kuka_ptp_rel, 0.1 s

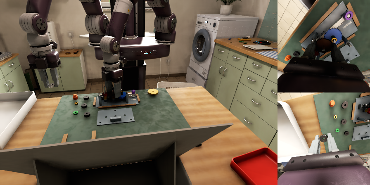R joints 31 20 23 102 1 35 -31, 381 -378 148, 0 1 -100, 0 100 1, 27. L joints -49 36 30 82 1 32 -6, 340 -135 61, -1 -1 -100, 80 60 -1, 52. Torso joints 788. Base. Camera 1026 -135 444, -86 15 -49, 17 99 1

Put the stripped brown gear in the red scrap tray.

R: PTP_REL {A1 0.00, A2 -0.04, A3 0.01, A4 0.05, A5 0.00, A6 -0.03, A7 0.00}
R: GRIP(0.3)
L: PTP_REL {A1 0.00, A2 -1.46, A3 -0.28, A4 0.80, A5 -0.04, A6 0.92, A7 0.04}
L: GRIP(41.8)
